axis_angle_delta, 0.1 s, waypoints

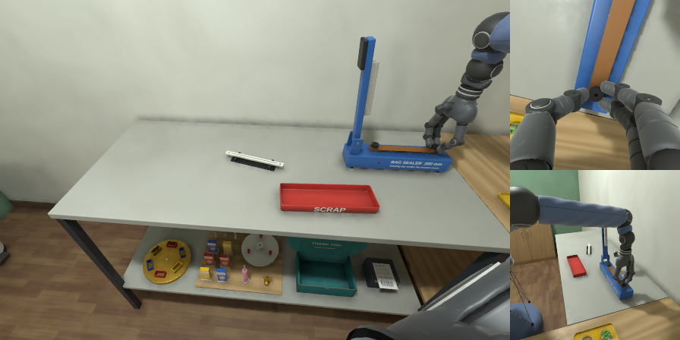R 496 -928 101, 0 0 -100, 95 -30 1, 16, tips 0 -21 177, 15 18 178, -15 17 179. Camera 130 -46 589, 69 -32 -65, -42 -91 -1

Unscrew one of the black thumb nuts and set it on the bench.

position: -0.1 0.0 0.0; rotation: 0.00 0.00 1.00 11.4; gripper: 0.0; thumb: 0.0 0.8 -0.2; index: 0.0 -0.6 -0.1; middle: 0.0 -0.2 -0.2
